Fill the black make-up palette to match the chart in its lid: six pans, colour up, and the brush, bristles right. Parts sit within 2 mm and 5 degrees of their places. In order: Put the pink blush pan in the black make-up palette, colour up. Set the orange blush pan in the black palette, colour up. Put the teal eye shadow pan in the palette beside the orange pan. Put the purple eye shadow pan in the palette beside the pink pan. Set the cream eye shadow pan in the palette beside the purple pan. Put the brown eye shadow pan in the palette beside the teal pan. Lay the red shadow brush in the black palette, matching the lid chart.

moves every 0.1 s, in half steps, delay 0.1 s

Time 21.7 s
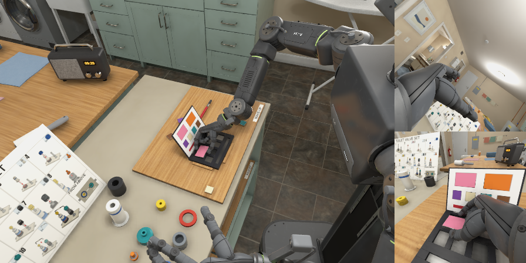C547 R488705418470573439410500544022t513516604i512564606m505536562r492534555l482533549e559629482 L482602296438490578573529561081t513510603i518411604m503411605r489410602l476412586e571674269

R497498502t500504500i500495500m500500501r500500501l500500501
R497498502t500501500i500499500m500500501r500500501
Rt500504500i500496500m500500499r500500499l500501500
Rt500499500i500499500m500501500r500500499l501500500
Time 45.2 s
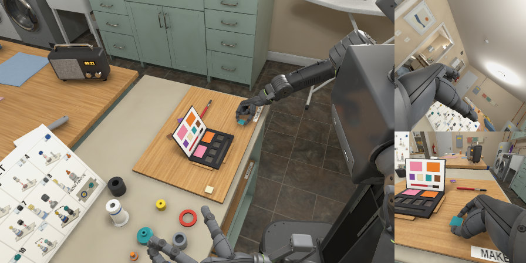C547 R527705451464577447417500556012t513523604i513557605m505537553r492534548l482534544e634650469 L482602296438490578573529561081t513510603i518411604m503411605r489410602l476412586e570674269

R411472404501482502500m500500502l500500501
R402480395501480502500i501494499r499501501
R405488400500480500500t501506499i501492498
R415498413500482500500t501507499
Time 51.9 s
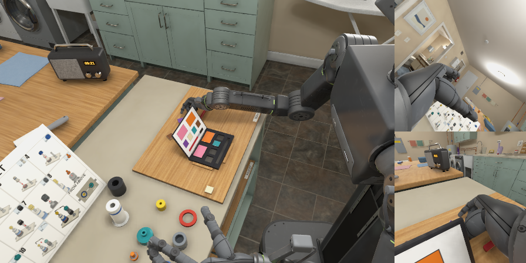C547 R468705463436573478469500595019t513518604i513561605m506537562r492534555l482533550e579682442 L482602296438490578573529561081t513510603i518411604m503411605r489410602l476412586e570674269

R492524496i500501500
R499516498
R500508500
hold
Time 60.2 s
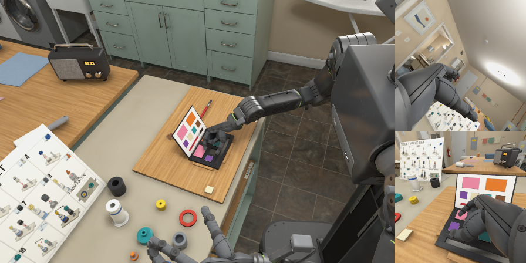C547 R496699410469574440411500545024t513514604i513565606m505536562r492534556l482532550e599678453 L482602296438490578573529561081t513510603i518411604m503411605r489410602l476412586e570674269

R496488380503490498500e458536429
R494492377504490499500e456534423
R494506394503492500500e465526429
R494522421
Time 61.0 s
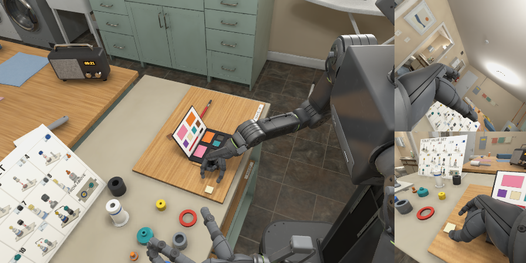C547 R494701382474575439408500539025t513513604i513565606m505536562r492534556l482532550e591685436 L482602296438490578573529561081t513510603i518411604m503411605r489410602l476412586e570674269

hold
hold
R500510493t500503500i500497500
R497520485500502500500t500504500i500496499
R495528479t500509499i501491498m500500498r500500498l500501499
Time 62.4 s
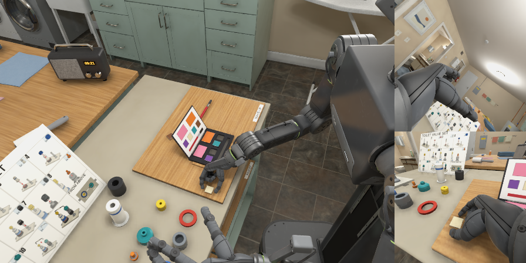C547 R492709378474575439408500539021t513516604i513563605m505536563r492534556l482533550e591686431 L482602296438490578573529561081t513510603i518411604m503411605r489410602l476412586e570674269

Ri500494500
Rt499504500i500494500
Rt499504500i500493500
Rt499504500i500493499
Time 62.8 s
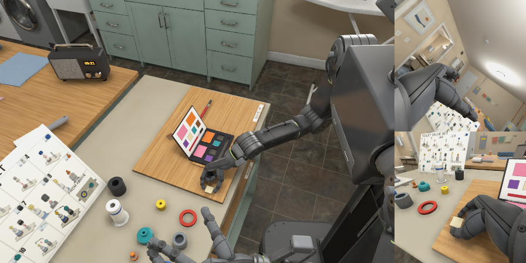C547 R492709378474575440408499539016t513520605i513560606m505536563r492534556l482533550e591686431 L482602296438490578573529561081t513510603i518411604m503411605r489410602l476412586e570674269

Rt499505500i500491499
Rt499503500i500493499
Rt500505499i501493499m500500499r500500499l501500499
Rt500509498i501489497m500500498r500500497l501500498
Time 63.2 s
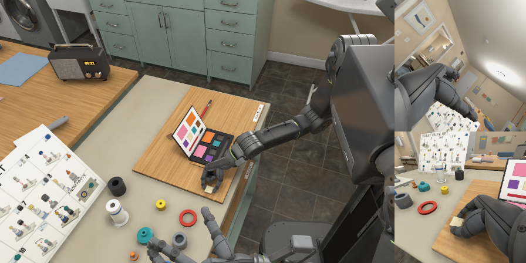C547 R492709378474575439408499539012t513522605i513557606m505536562r492534555l482533550e591686431 L482602296438490578573529561081t513510603i518411604m503411605r489410602l476412586e570674269

Rt500509497m500500497
Rt500511497i501487497l501500498
Rm500500497r500500498l501500498
Rr500500498
hold
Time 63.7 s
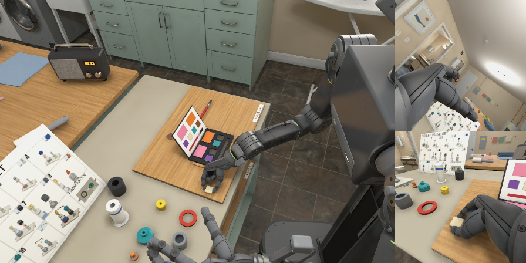C547 R492708378474575440408499539011t513522605i513556606m505536559r492534552l483533547e591686431 L482602296438490578573529561081t513510603i518411604m503411605r489410602l476412586e570674269

Rm500500497r500500498l500500498
R501500502
R504486509
R507468524m500500498r500500498l500501498
R513460564t500509498i501490497
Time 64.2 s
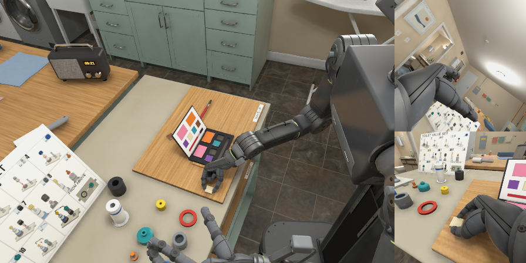C547 R492708378474575440408500539011t513522605i512556606m505536555r492534550l483533545e591686432 L482602296438490578573529561081t513510603i518411604m503411605r489410602l476412586e570674269

R520464605500502500500t500506499i501493498m500501499r499501499l500501499
R528474637500504500500m500501501l500501501e536458614
R529480649t500508498r500501501e542446622
R527488642t500509498i501492498r500501501e542438615
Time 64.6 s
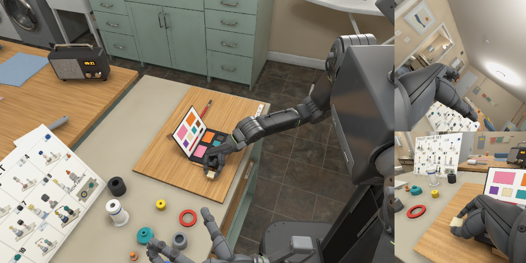C547 R496702396473575440409500541013t513521605i512556606m505537555r491535549l482534544e597680449 L482602296439490578573529561081t513510603i518411604m503411605r489410602l476412586e570674269

R519498628500502500500t500510498i501491498r500501500e536440597
R507512593i502489497l500500499
R498524560500502500500t500507498i501492498
R495522528t501506499i501493499l500500501
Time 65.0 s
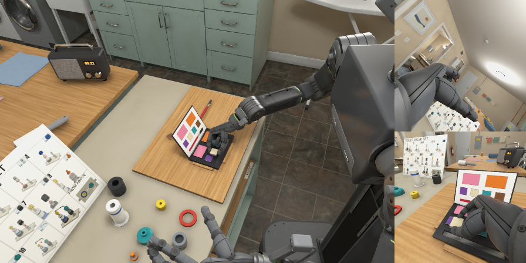C547 R498702416473575440409500541012t512522605i513556606m505537555r492535549l482534544e601672462 L482602296439490578573529561081t513510603i518411604m503411605r489410602l476412586e570674269

Rm500500501r500499501
Rt501507499
R503500500i501493498m500500502
hold
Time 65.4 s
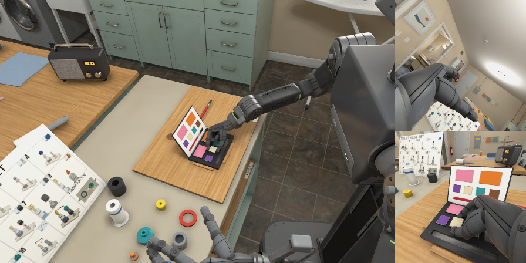C547 R497705418472575440409500542012t513522605i512556606m505537556r492535550l482534546e601672462 L482602296438490578573529561081t513510603i518411604m503411605r489410602l476412586e570674269

hold
R502502499500502500500
R502504499500504500500
R502506499
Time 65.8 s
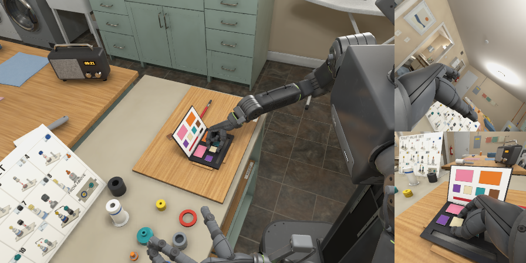C547 R498705418472575440409500542012t513521605i512556606m505537557r492535550l482534546e602672461 L482602296438490578573529561081t513510603i518411604m503411605r489410602l476412586e570674269

hold
R503502500500502500500
hold
hold
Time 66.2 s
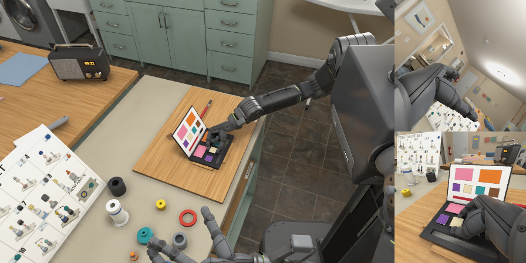C547 R498706418471575441410500544012t513521605i512556606m505537557r492535550l482534546e602673460 L482602296438490578573529561081t513510603i518411604m503411605r489410602l476412586e570674269

hold
Rt500503499i500497499
Rt499500500i500499500
Rt500499500i500501500
Rt500498500i500502500
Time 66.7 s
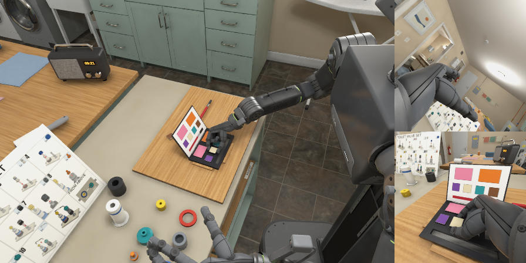C547 R498706418471575441410500544014t512520605i512557606m505537557r492535550l482534546e602673460 L482602296438490578573529561081t513510603i518411604m503411605r489410602l476412586e570674269

Rt500498500i500502500
Rt500497500i500503500
Rt500497500i500504500r500500501
hold
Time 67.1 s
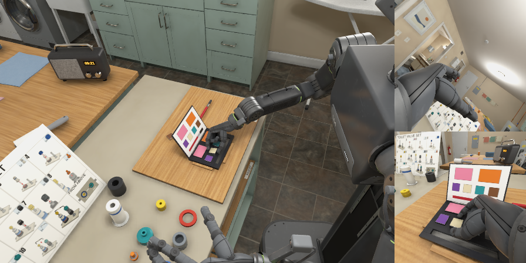C547 R498706418471575441410500544018t512518605i512560606m505537557r492535550l482534546e602673460 L482602296438490578573529561081t513510603i518411604m503411605r489410602l476412586e570674269

hold
Rt501500500m500500502r500500501l500500501
R500498500t500501500i500499500m500499503r500500502l500499502
R500494500
R495492503l500499502
R487492506m500500502r500500502
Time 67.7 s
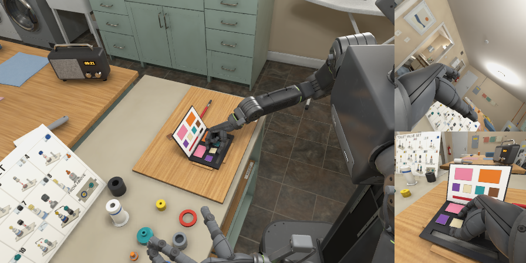C547 R497705418471575441410500544019t512517605i513562606m505536560r492534553l482533548e602673461 L482602296438490578573529561081t513510603i518411604m503411605r489410602l476412586e570674269

R487492509
R493488507l501500501
R506480508t500499500r500500501
R521468509m500500501
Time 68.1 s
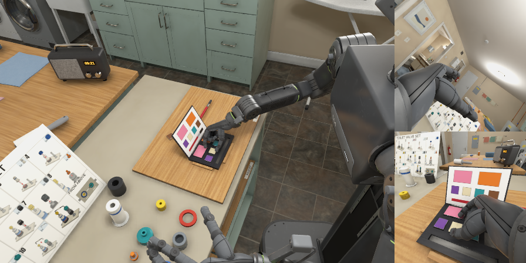C547 R495704419471575441410500544019t512518605i513561606m505536561r492534554l482533549e600672462 L482602296438490578573529561081t513510603i518411604m503411605r489410602l476412586e570674269

R529468509r500499501l500500501
R523478506
hold
hold
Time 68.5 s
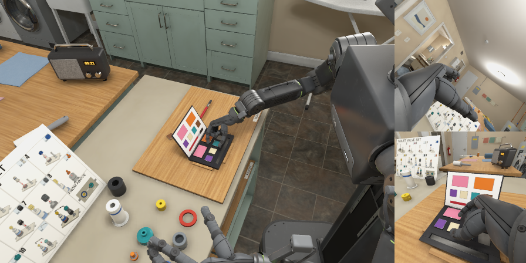C547 R499699421471575441410500544019t512517605i513561606m505536562r492534555l482533550e603670464 L482602296438490578573529561081t513510603i518411604m503411605r489410602l476412586e570674269

hold
hold
R489478508502496499500t500499500i500501500
R470456516504490499500t500496500i500504500
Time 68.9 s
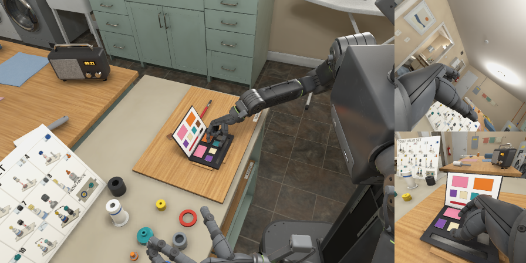C547 R499699421471575441410500544019t512517605i513561606m505536562r492534555l482533550e603670465 L482602296438490578573529561081t513510603i518411604m503411605r489410602l476412586e570674269

R444426527510476498500
R422408538514462495500
R409394544518450495500
R404388551521444495500
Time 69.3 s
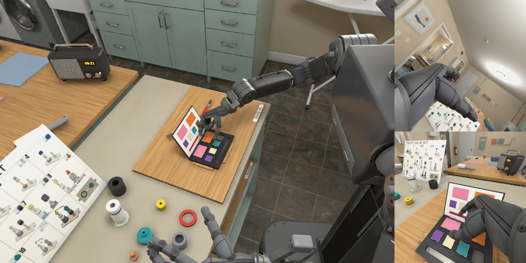C547 R489688425482579442405500530025t512513605i513565606m505536562r492533555l482533550e586659475 L482602296438490578573529561081t513510603i518411604m503411605r489410602l476412586e570674269

R396398554525440497500
R387420555527436500500
R379468553527436503500
R379516551523436506500
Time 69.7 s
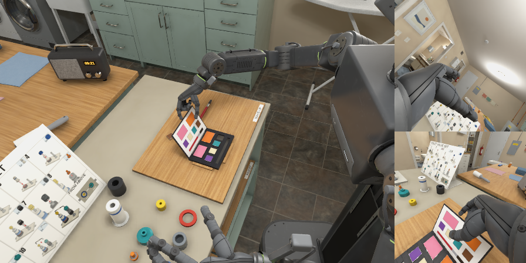C547 R472673435503587451400501495025t512513605i513565606m505536562r492533555l482533550e562649474 L482602296438490578573529561081t513510603i518411604m503411605r489410602l476412586e570674269

R393552543522442507500
R409568537521448509500
R436576523521454509500
R479586505520458511500
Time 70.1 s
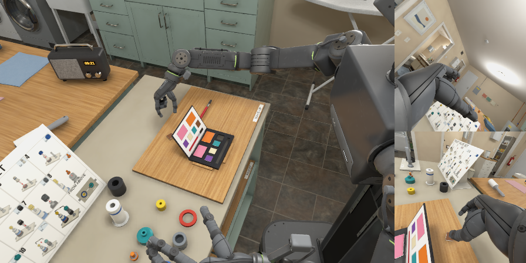C547 R454681443514592465408500462025t512513605i513565606m505536562r492533555l482533550e540643460 L482602296438491578573529561081t513510603i518411604m503411605r489410602l476412586e570674269

R512590489519462509500
R526584484513472508500
R521566488508484504500
R514540492
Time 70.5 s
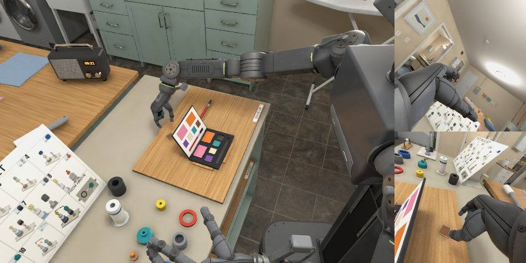C547 R454695443516596476418500443025t512513605i513565606m505536562r492533555l482533550e537645454 L482602296438490578573529561081t513510603i518411604m503411605r489410602l476412586e571674269

R507518495
hold
hold
hold
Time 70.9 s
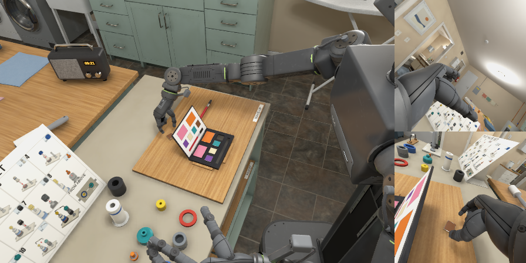C547 R455699442516596477418500442025t512513605i513565606m505536562r492533555l482533550e537646453 L482602296438490578573529561081t513510603i518411604m503411605r489410602l476412586e570674269

R506512498t500503500i500497500
R508526494500498500500
R510536493
R509538491
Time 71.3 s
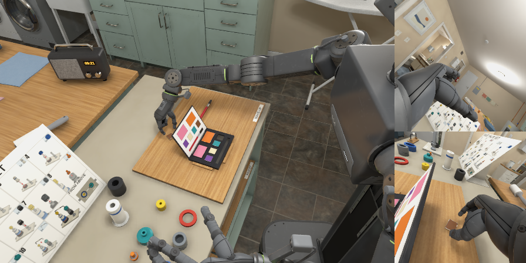C547 R455703441516596477419500442021t512516605i513563606m505536562r492533555l482533550e537647452 L482602296438490578573529561081t513510603i518411604m503411605r489410602l476412586e570674269

R508536494
R507528495
R505518497
R503508498
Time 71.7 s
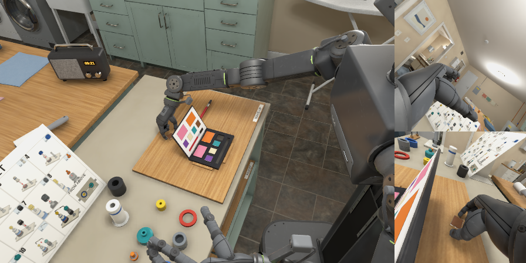C547 R456708440516596477419500441021t512516605i513563606m505536562r492533555l482533550e536648450 L482602296438490578573529561081t513510603i518411604m503411605r489410602l476412586e570674269

hold
hold
R503502500i500500499
Rt500503500i500495500
Rt500505500i500493500
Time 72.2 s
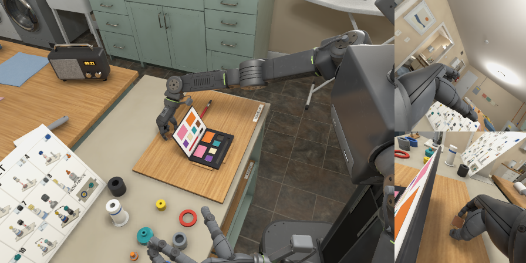C547 R456708440516596478419500441021t513516605i513562605m505536562r492533555l482533550e536648449 L482602296438490578573529561081t513510603i518411604m503411605r489410602l476412586e570674269

Ri500495500
Rt500506500i500493500
Rt500507499i500493499
Rt500508499
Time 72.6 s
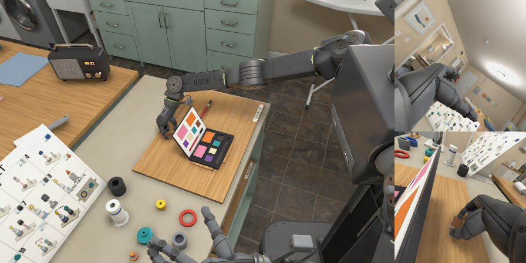C547 R456708441516596478419500441016t513517605i513555606m505536562r492533555l482533550e535648449 L482602296438490578573529561081t513510603i518411604m503411605r489410602l476412586e570674269

Rt500504499
Rt500508499i501495499r500500499
Rt500513497i501490497m500500498r500500498l500500498
Rm500500497r500500497l501500498
